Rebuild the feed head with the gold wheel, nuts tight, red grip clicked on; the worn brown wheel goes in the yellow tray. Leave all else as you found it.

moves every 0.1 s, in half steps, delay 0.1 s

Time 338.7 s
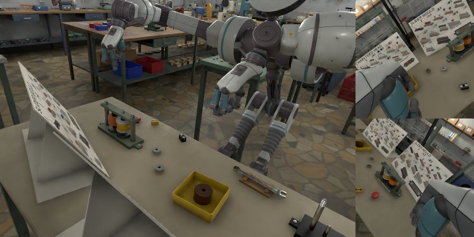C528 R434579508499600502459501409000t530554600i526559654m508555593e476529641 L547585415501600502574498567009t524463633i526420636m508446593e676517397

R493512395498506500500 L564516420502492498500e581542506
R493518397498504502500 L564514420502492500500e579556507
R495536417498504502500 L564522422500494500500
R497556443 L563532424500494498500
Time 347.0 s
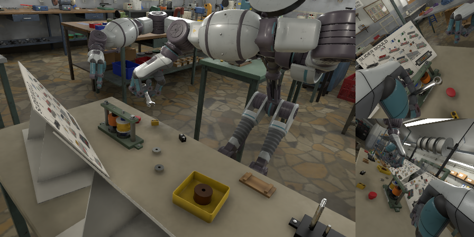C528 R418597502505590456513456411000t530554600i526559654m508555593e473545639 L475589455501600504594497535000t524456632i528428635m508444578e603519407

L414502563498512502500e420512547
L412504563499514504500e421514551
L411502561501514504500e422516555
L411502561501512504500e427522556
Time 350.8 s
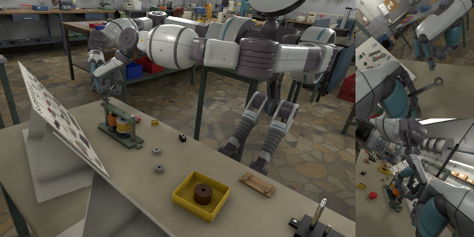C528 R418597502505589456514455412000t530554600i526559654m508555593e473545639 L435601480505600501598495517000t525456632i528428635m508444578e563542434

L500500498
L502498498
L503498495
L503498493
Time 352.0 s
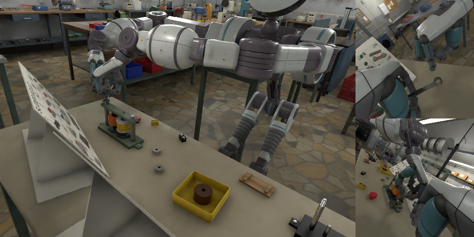C528 R419597501505590456514456412000t530554600i526559654m508555593e473545639 L435600481505600502598495517000t525456633i528428635m508444578e562541435

L492488527511500502500e497502505
L495492513508500500500e500498502
hold
hold
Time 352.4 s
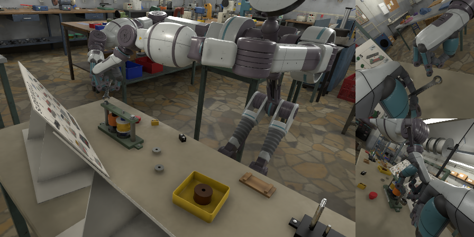C528 R418597502505589456514455412000t530554600i526559654m508555593e473544639 L433599485505600507598494517000t525456633i528428635m508444578e561542436

hold
L500506500493504504500
L502512500487508505500
L505510495
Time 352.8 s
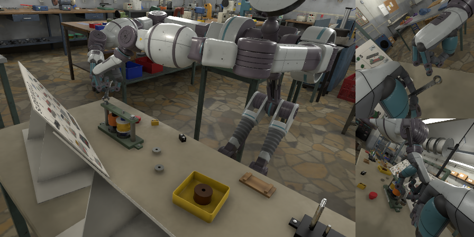C528 R418597502505590456514455412000t530554600i526559654m508555593e473544639 L434600484504600504599496515000t525456633i528428635m508444578e561542436

L506504488
L505502487
L504500489
hold
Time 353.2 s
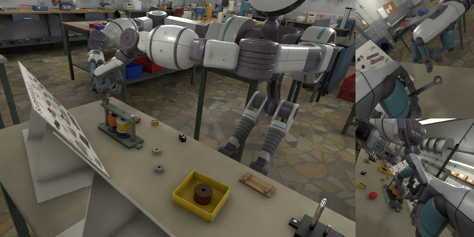C528 R418597502505589456514455412000t530554600i526559654m508555593e473544639 L435601482503600501599497513000t526456633i528428635m508444578e563542434

hold
hold
L501500496
hold
L503500493
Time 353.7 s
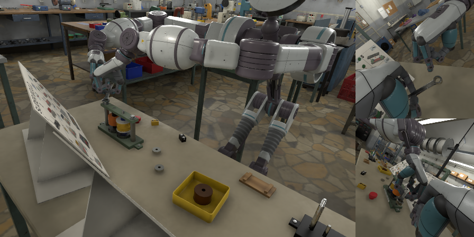C528 R418597502505589456514455412000t530554600i526559654m508555593e473544639 L435601481503600501599497513000t526456633i528428635m508444578e563542434

hold
L501500496
L500500498500502500500
hold
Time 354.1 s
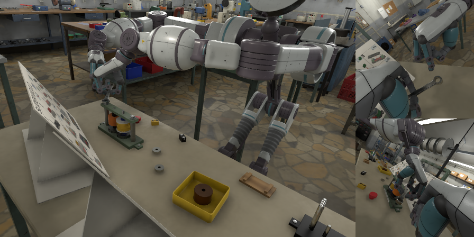C528 R418597502505589456514455412000t530554600i526559654m508555593e473544639 L435601481503600502599497513000t526456633i528428635m508444578e563542433

hold
L502500498
L502502498
L502504498
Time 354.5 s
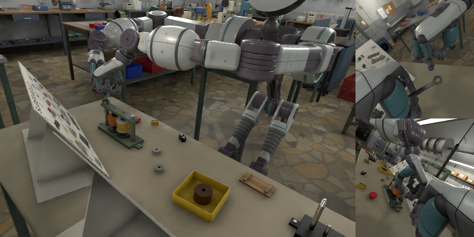C528 R418597502505589456514455412000t530554600i526559654m508555593e473544639 L435601480503600501599497513000t526456633i528428635m508444578e564542433

L500506498
hold
L500500500
L502498500t500492497
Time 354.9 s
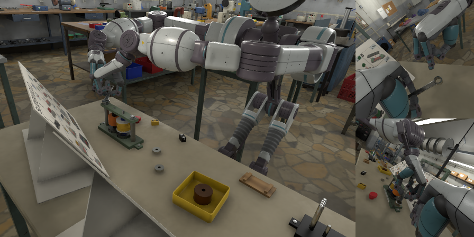C528 R418597502505590456514455412000t530554600i526559654m508555593e473544639 L435602480503600501599497513000t526456633i528428635m508444578e564543433

L502498498
L501498496
L501498496
L502498498
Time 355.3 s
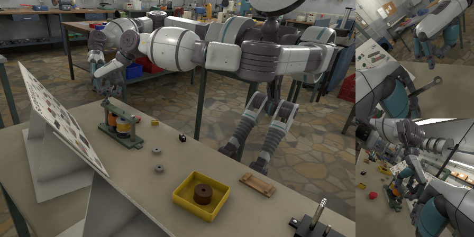C528 R418597502505589456514455412000t530554600i526559654m508555593e473544639 L435602480503600501599497513000t525456633i528428635m508444578e564543433

hold
hold
hold
R505500497502498500500
R512500491506496501500
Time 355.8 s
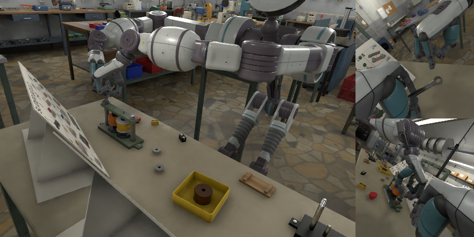C528 R419597502506590456514456411000t530554600i526559654m508555593e472544639 L436601479503600501599497513000t525456633i528428635m508444578e564543432

R523498483511490502500
R532496478515486503500
R534496480515488501500
R533498484510490500500
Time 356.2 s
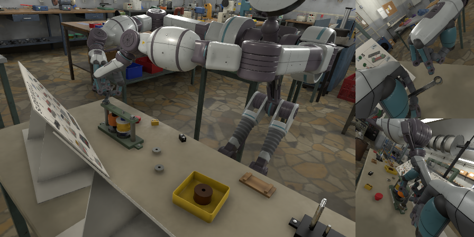C528 R424597499507593464521463410000t530554600i526559654m508555593e471541636 L436601479503600501599497513000t525456633i528428635m508444578e564543432

R525498494
R520500499502498502500
R517500502500504500500 L504500499500504500500
R517500502500508500500 L506500499500510500500
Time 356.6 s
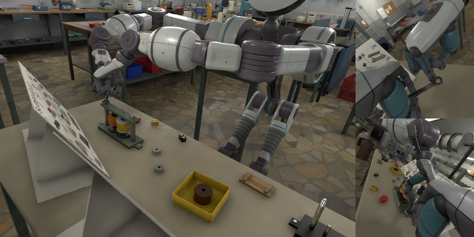C528 R430597498508594467523466409000t530554600i526560654m508555593e471540635 L436602479503600501599497512000t525457633i528429634m508444578e564543432

R522502505500512500500 L508500498500516500500
R530500504500516500500i499502501 L512498499500520500500e515502484
R536500504500520500500 L516500498500526500500e516504482
R540500503500522500500 L516498496500528500500
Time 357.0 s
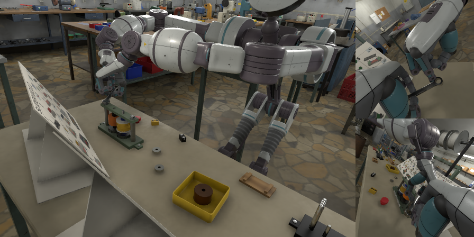C528 R434597498504594467515467407000t530554600i526560654m508555593e473542640 L438602479503600500600497500000t525457633i528429634m508444578e566544430

R541498499500522500500i500499500 L516498496500530500500
R542500497500522500500 L517500494502530500500
R542500495500522500500 L517500494502530500500
R541500493500522500500 L517500494502530500500
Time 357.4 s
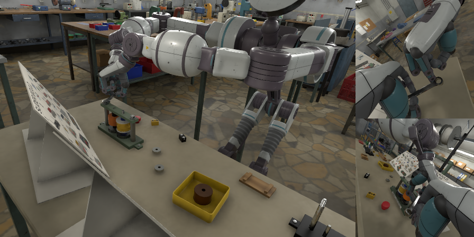C528 R443597498498594467497467406000t530555600i526561654m508555593e478547648 L442601479502600500597497476000t525457633i528429634m508444578e570548426

R539500491500522500500 L515500493502530500500
R539500489500524500500i500498499 L514500491502530500500
R540500487498524500500 L514500491500530500500e503514495
R540502485500522500500i500497499 L514500491500530498500e503512497
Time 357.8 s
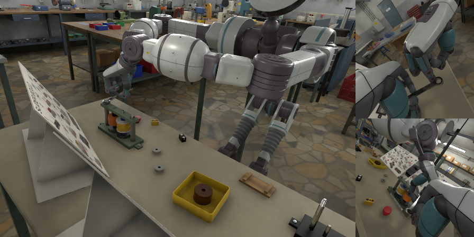C528 R451597496492594467481467408000t530555600i526561654m508555593e479548650 L446601477502600499589498455000t525457633i528429634m508444578e572552423

R539500481500522500500 L514500491502530498500e500518500
R536500479500522500500i501494498 L514502489502532500500t501490495e498522500
R536500477500522502500i501496499 L511500487500530500500e498516502
R535500476500522502500 L511500487500530498500e497512505
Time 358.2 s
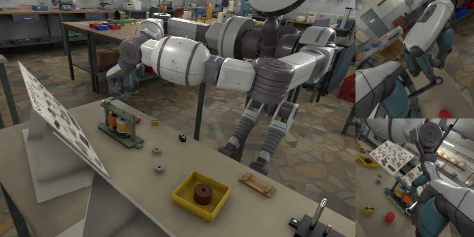C528 R458597492487594469466466412000t530555600i526560654m508555593e477545647 L449602475502600499577498436000t525457633i528429634m508444578e572556423

R532498476500522500500i501496499 L509500488502528498500
R528500477500518500500i500496499 L508500490502524500500
R520500481500514500500 L505500493500518500500
R515500486500510500500 L503500495500514498500
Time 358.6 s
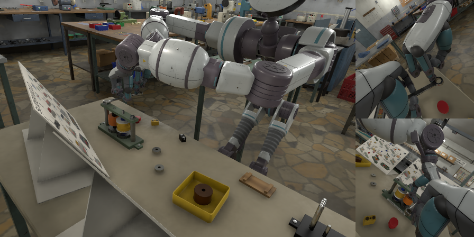C528 R462597488483594471454466418000t530555600i526560654m508555593e474539640 L451602472502600499565498424000t525457633i528429634m508444578e572558424

R511500493 L502500498
Ri501496499
R504500499500500502500
hold
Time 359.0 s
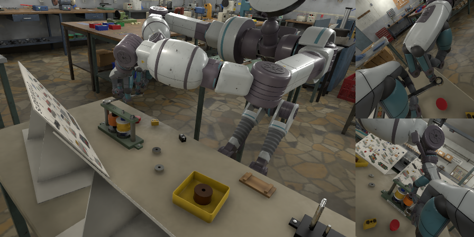C528 R463597487482594471453466419000t530555600i526560654m508555593e473538639 L451602472502600498562497422000t525457633i528429634m508444578e571558424

R504500499500500500500
hold
R499500506 L498500500500502500500
R495500513i500495498
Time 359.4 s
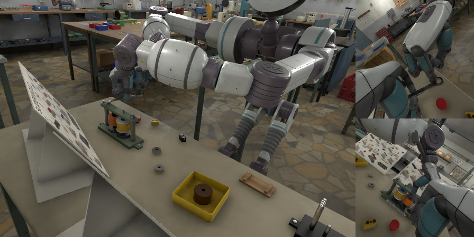C528 R463597487482594471452466419000t530554600i526560654m508555593e473539639 L451602472503600498562497422000t525457633i528429634m508444578e571558425

R488502529500504500500 L498500500500498500500
R482502539498512500500i500497499 L498498502500494500500
R485502540498522502500i500501500 L497500503500492500500
R493502532497528505500 L497500503500494500500
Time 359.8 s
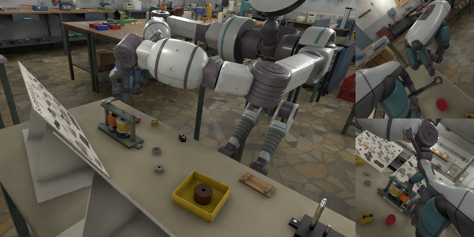C528 R460597495479593472446464424000t530554600i526558653m508555593e477545646 L451601473503600498565497424000t525456633i528428634m508444578e571558424

R499502525497530505500
R501500520497526503500i500502501
R499500515498518502500
R500502510500512502500i500501500
